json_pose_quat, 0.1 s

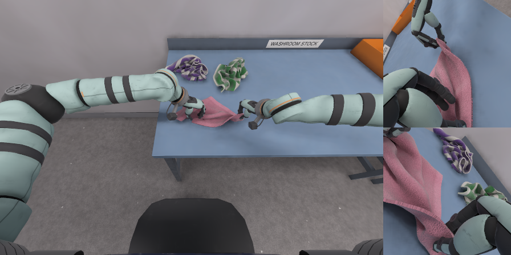R 508 -208 838, 8 3 -100, 94 32 8, 0, tips 11 32 105, 18 41 105, 3 43 105. L 495 -15 850, 0 0 -100, -32 95 0, 25, tips 13 -21 104, 18 -58 105, 3 -58 105. Base. Head 0 46. Camera 183 -1 1274, 52 0 -85, 0 -100 0
{"right": {"position": [0.508, -0.208, 0.838], "rotation": [0.024, 0.581, 0.813, 0.034], "gripper": 0.000, "thumb": [0.011, 0.032, 0.105], "index": [0.018, 0.041, 0.105], "middle": [0.003, 0.043, 0.105]}, "left": {"position": [0.495, -0.015, 0.850], "rotation": [0.002, 0.163, -0.987, 0.001], "gripper": 0.025, "thumb": [0.013, -0.021, 0.104], "index": [0.018, -0.058, 0.105], "middle": [0.003, -0.058, 0.105]}, "base": [0.000, 0.000, 0.000], "head": [-0.001, 0.801]}

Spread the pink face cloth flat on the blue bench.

{"right": {"rotation": [0.023, 0.581, 0.813, 0.034], "thumb": [0.019, 0.072, 0.080], "index": [0.014, 0.014, 0.088], "middle": [0.005, 0.029, 0.097]}, "left": {"position": [0.496, -0.017, 0.850], "rotation": [0.002, 0.093, -0.996, 0.001], "thumb": [0.012, -0.021, 0.105], "index": [0.018, -0.059, 0.105], "middle": [0.003, -0.059, 0.105]}}
